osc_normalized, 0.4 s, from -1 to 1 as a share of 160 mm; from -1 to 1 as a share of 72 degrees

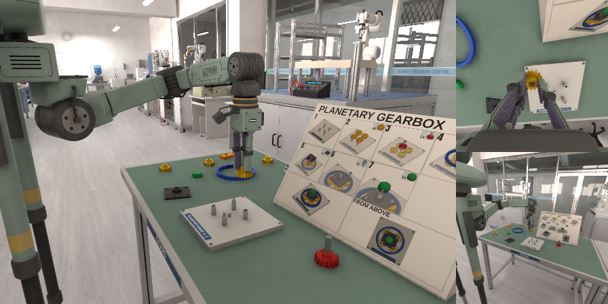R 625 -240 117, 0 0 -100, -11 -99 0, 20. Base. Camera 233 -858 354, 47 84 -27, 87 -49 0

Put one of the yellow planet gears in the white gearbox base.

[-0.287, -0.204, -0.143, 0.000, -0.001, -0.039, 0.80, 0.000, 0.000, 0.000]
